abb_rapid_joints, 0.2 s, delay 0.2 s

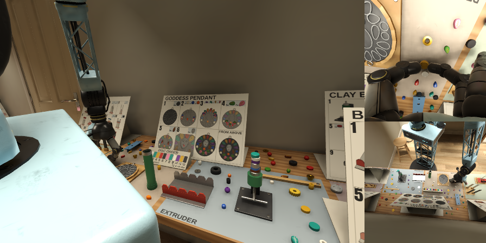R joints -64 50 5 105 -7 23 -50, 298 604 811, -1 3 -100, -55 84 3, 12, tips 0 -21 158, 30 116 164, 0 15 160, -30 111 167. Torso joints 564. Camera 153 -163 1141, 59 77 -26, 78 -62 -8
MoveAbsJ [-63.9,50.4,5.1,105.4,-6.6,23.0,-50.0], vmax, fine, tool0;
g_MoveTo 12.1;
Set_thumb [0.0,-20.6,157.9];
Set_index [30.3,116.3,164.3];
Set_middle [0.0,14.9,160.2];
Set_ring [-30.3,111.1,167.4];
Set_torso [563.8];

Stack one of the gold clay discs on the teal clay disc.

MoveAbsJ [-62.1,39.6,2.5,118.1,-0.7,20.7,-46.1], vmax, fine, tool0;
g_MoveTo 0.0;
Set_thumb [0.0,-18.9,157.2];
Set_index [30.3,117.5,163.7];
Set_middle [0.0,11.9,158.6];
Set_ring [-30.3,111.0,167.4];
